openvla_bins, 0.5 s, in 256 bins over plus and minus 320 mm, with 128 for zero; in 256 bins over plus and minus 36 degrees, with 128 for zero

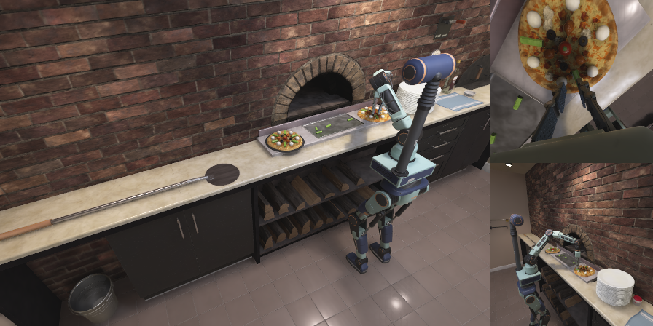R 998 -394 2035, 6 80 60, 98 7 -19, 28. Base. Camera 1030, -5 -80 -60

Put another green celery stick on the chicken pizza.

96 125 127 131 184 169 51 128 128 128
